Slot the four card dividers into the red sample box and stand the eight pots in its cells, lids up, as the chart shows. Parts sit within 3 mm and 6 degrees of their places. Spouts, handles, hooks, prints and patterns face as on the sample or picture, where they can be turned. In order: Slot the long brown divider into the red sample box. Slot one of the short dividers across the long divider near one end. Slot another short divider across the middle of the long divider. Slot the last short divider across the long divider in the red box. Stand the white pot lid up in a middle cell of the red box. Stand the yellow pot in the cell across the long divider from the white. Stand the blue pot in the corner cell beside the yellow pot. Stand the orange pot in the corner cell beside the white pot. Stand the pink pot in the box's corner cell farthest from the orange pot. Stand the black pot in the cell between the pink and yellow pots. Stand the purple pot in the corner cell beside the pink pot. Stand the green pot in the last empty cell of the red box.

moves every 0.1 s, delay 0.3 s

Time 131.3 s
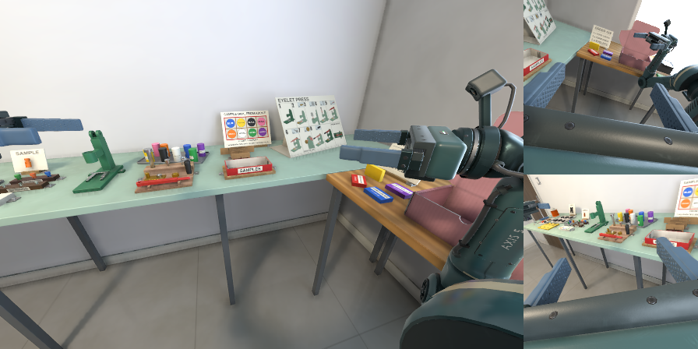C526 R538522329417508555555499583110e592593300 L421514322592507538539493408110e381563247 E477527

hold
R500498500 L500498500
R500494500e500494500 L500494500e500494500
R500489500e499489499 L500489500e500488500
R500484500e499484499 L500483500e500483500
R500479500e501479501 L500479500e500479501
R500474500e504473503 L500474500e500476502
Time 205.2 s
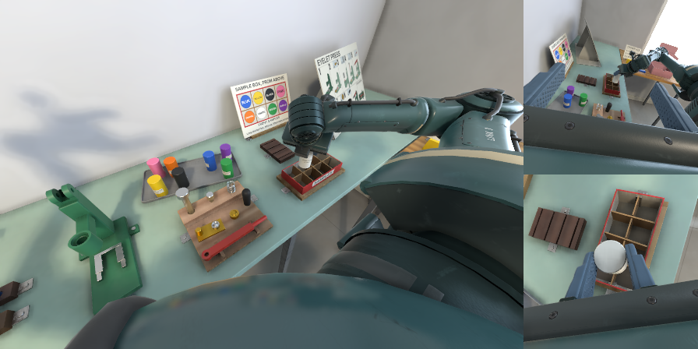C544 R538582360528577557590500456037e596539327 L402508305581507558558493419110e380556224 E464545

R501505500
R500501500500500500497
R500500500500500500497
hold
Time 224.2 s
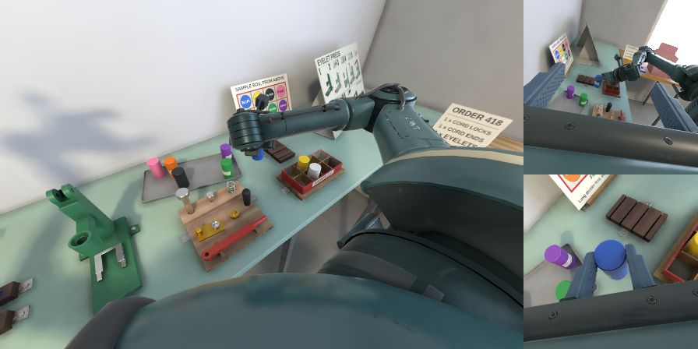C544 R500581368510564576599501486037e568542343 L402508305581507558558493419110e380556223 E464545

R533514493500507500500
R519515496
R508512498
R502507499499501500500
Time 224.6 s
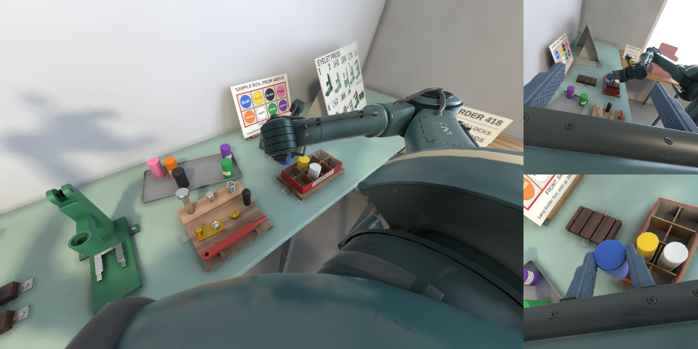C544 R522582363521564574596500472037e584542335 L402508305581507558558493419110e380556224 E464545

hold
R499500501500500500500
hold
R500501500
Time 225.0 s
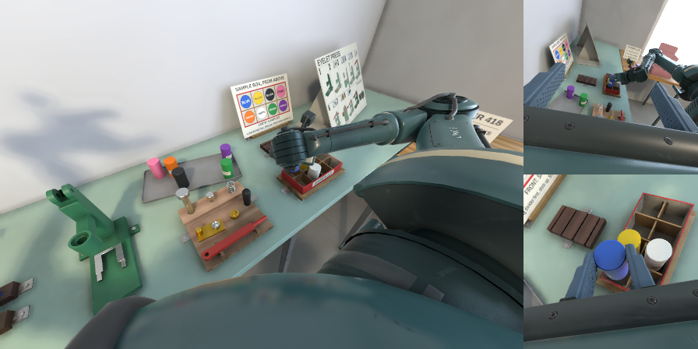C544 R527588362524564573595500469037e587543333 L402508305581507558558493419110e380556223 E464545

R501504500
R502508501
R501515501
R501520500
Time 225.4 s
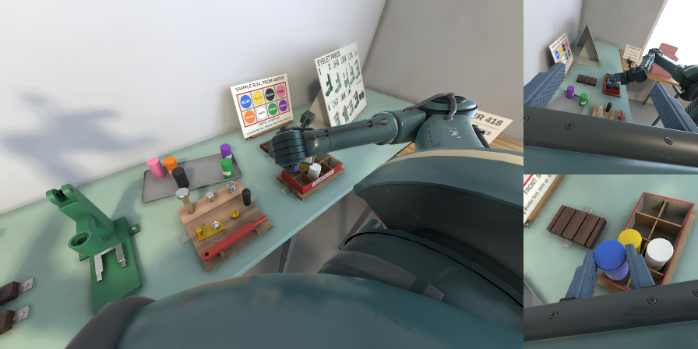C544 R527588362524564573595500469037e587543333 L402508305581507558558493419110e380556223 E464545

R500521500
R500520500500500500497
R500515500500500500497
R500509500500500500497e497499502
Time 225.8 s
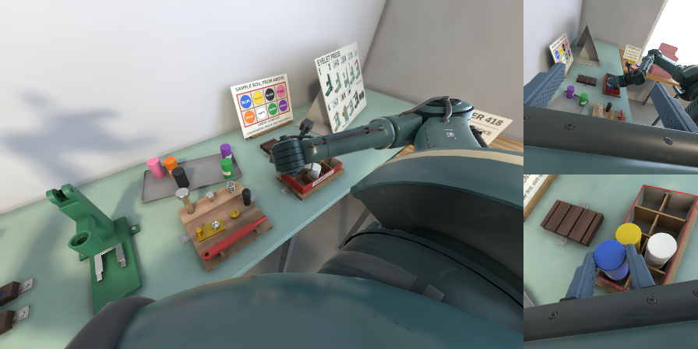C544 R528595363524564573595500469037e587546333 L402508305581507558558493419110e380556223 E464545

R500504500
hold
hold
hold
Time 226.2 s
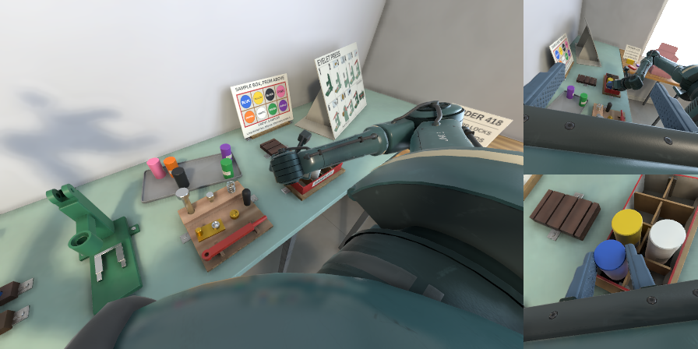C544 R528601363524564573595500469037e586546333 L402508305581507558558493419110e380556223 E464545

hold
R500501499
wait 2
R499501499500500500510
R500501499500500500507
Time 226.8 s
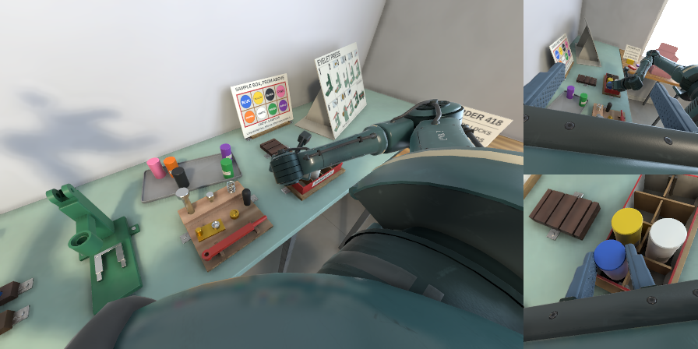C544 R528601363524564573595500469037e586546334 L402508305581507558558493419110e380556224 E464545

R500500499
hold
R500498500
R500493501
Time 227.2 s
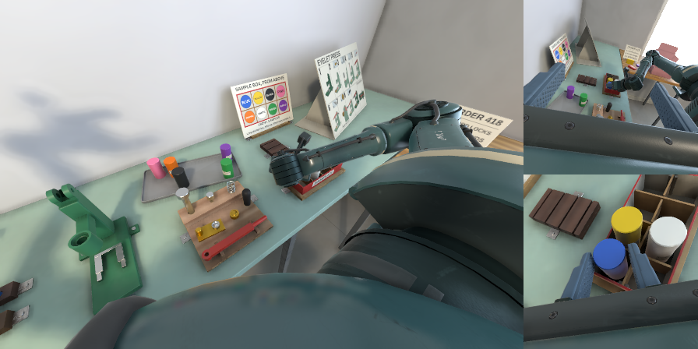C544 R528601362524564573595500469044e585546334 L402508305581507558558493419110e380556223 E464545

R499487501499499500504
R492479501498494500500
R482475501496489499500
R465483502494486498500
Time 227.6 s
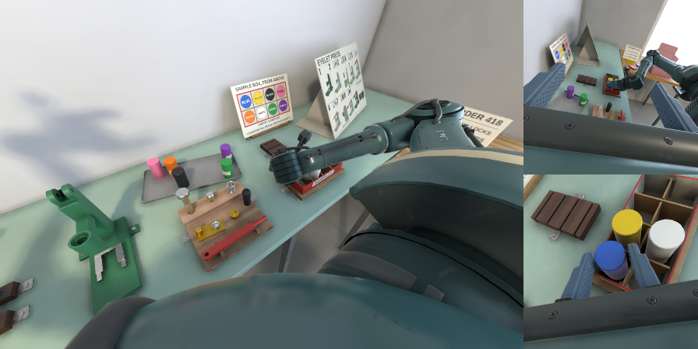C544 R527599362524564573595500469045e586546334 L402508305581507558558493419110e380556223 E464545

R449495504494485498500
R443501505494484498500
R443501504493483499500
R444501503493484499500
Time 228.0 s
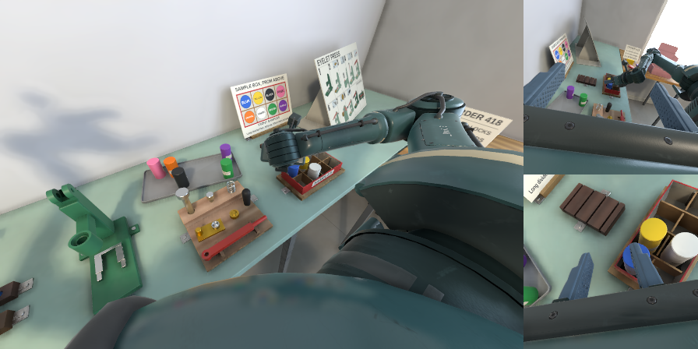C544 R513591363511570571599496489048e580544338 L402508305581507558558493419110e380556224 E464545

R443501503494484499500
R443501504494483499500e463497509
R444500504494483499500e463496507
R444500503494484499500e464496506
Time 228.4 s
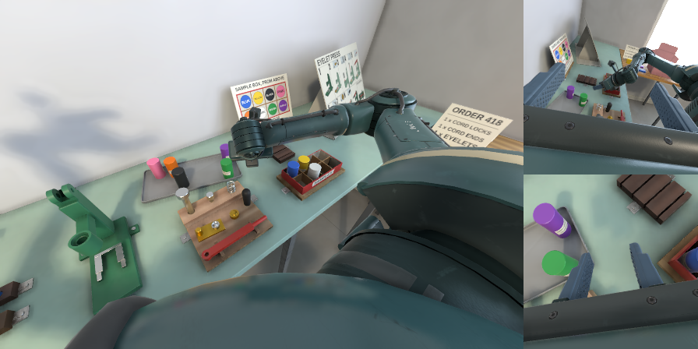C544 R487592365496577564599494514048e563545344 L402508305581507558558493419110e380556223 E464545

R445502503494484498500e461500503
R444501503494483498500e462500501
R445501502493483499500
R445501503493484499500
